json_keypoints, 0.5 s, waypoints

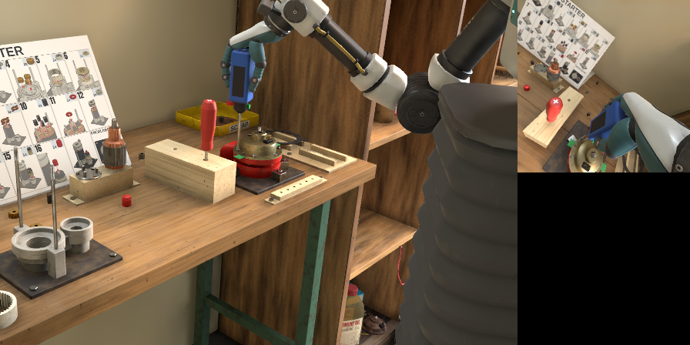R 507 -319 206, 5 8 -100, 90 -44 1, 37, tips 12 23 124, 22 73 125, 4 77 125, -13 69 121, -28 72 109. Base. Camera 335 988 557, 9 -92 -38, -99 -12 7
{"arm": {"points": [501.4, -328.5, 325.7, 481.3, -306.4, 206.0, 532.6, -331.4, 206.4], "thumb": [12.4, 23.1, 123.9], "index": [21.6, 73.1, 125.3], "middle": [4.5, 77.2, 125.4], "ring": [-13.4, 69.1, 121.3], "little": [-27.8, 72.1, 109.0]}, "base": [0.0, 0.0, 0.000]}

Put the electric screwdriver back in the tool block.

{"arm": {"points": [502.7, -330.9, 328.5, 485.3, -315.1, 209.0, 525.9, -323.9, 209.1], "thumb": [30.4, 59.0, 109.8], "index": [19.6, 57.2, 121.3], "middle": [3.3, 63.1, 121.4], "ring": [-13.4, 70.2, 121.2], "little": [-27.8, 72.0, 109.0]}, "base": [0.1, 0.0, 0.000]}
